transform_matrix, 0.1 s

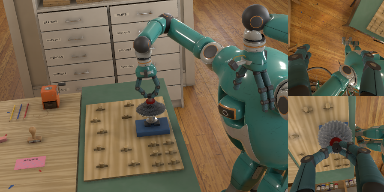R 342 -329 193, -5 3 -100, -91 42 6, 15, tips 0 -16 145, 12 16 146, -12 15 146. L 302 320 470, 0 0 -100, 0 -100 0, 126, tips 0 75 145, 12 -74 147, -12 -74 147. Base. Camera 1024 1226 1092, -34 -81 -47, -90 42 -7
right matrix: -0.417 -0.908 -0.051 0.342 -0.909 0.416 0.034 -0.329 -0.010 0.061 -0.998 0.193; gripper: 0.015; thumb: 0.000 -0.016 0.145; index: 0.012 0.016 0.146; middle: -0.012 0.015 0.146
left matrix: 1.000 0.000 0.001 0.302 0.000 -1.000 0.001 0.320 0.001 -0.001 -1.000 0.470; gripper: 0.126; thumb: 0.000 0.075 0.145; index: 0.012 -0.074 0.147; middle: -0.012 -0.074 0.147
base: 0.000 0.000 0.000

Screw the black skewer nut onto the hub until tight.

right matrix: -0.795 -0.606 -0.037 0.342 -0.607 0.793 0.058 -0.331 -0.006 0.068 -0.998 0.194; gripper: 0.000; thumb: 0.000 0.006 0.135; index: 0.012 -0.004 0.138; middle: -0.012 -0.002 0.139
